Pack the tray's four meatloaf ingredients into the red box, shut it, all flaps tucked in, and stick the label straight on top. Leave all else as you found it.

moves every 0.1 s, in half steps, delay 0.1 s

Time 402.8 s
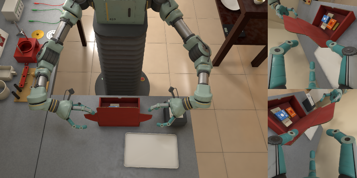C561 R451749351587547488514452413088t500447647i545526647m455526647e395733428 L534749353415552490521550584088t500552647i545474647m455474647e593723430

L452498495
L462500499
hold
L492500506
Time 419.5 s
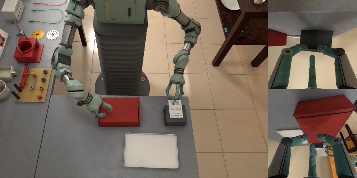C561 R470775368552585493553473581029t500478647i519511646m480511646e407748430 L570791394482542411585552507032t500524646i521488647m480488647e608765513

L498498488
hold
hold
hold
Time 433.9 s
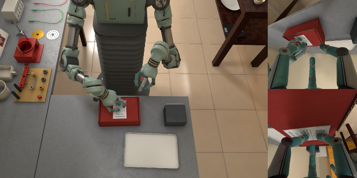C561 R489785380553584492553474581027t500480646i519511646m480511646e415759435 L518763399464581453590543505047t500532647i527484647m473484647e569773453

Rt500489504
R500512504i504501501
R500506504
R498496504t500485503i508504501m497502500
R492476506t500475502i516509501m490506501 L500498502
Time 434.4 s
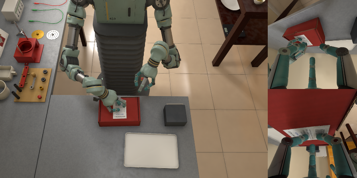C561 R489785380553585492553474581028t500479647i520510647m480511646e415758435 L518763398464581453590543505047t500532647i527484647m473484647e568773453

R482456510t500471500i519511499m488507500
R460438521t500476498i509506499m490506500
R441430535t500499498i501502499
R423430545t500510499e420468511
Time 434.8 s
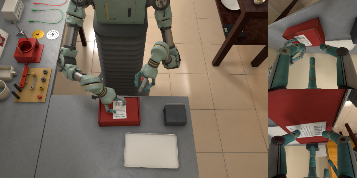C561 R486778381553585493553474581067t500451648i536520647m470517646e411755434 L518763398464581453590543505047t500532647i527484647m473484647e569773453

R417432551t500513500i497499500e416466517
R415436549t500508500e416464521
R421440545e420460521
R437452535e438466517
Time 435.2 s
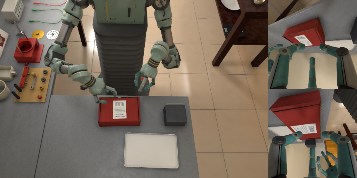C561 R472766389553585492553474581061t500461647i533519647m468519646e395749437 L518763399464581453590543505047t500532647i527484647m473484647e569773453

R458464525
R480480516
hold
hold
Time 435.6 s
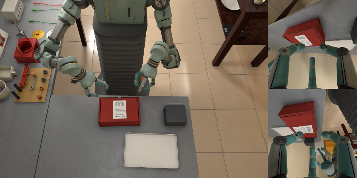C561 R462760394553585493553474581060t500462647i533519647m468519646e385744439 L518763398464581453590543505047t500532647i527484647m473484647e569773453

hold
hold
R500498502
hold
R502498502
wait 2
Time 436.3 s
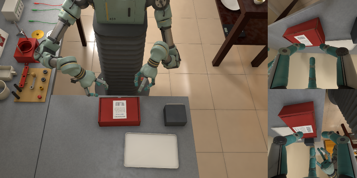C561 R462760394553585493553474581060t500462647i533519647m468519646e385743439 L518763398464581453590543505047t500532647i527484647m473484647e569773453

R518508492496500500500
R536520481494500500500
R557534469490500500500
R567540463488500500500
